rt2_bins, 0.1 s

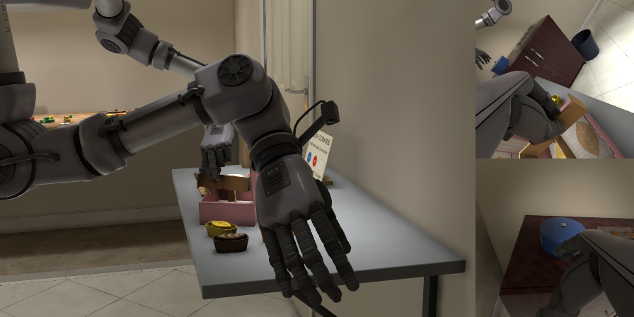R 479 -303 990, 50 -7 -86, -11 -99 1, 96, tips 15 -12 123, 26 105 124, 5 106 125, -16 106 122, -40 102 103. L 231 485 892, 11 -8 -99, 21 98 -6, 0, tips 14 -39 124, 21 -53 125, 5 -53 126, -12 -43 58, -28 -40 52. Base. Camera 421 -911 1247, -9 97 -21, 100 9 -3

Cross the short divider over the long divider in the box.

0 128 128 128 128 128 128 0 128 128 128 128 128 128 128 128 128 128 128 128 128 128 128 132 137 126 127 126 139 255 128 128 128 128 128 128 128 128 128 128 128 128 128 128 128 128 128 128
